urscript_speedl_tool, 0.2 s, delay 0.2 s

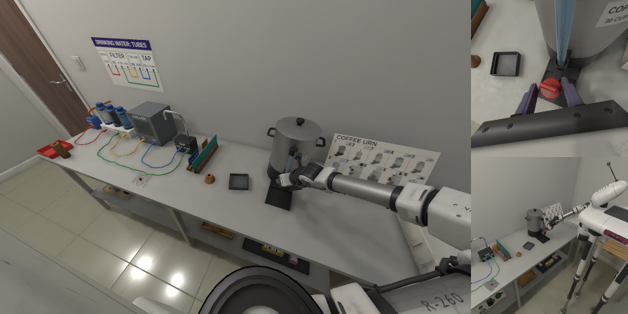R 220 557 453, -10 81 58, 98 -1 19, 47. Base. Camera 715, 0 68 74, 100 0 0

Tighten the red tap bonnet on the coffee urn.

speedl(in_tool([0.000, 0.000, 0.000, 0.00, 0.00, 0.00]), a=5)
rq_move(198)
set_base([0.000, 0.000, 0.00])
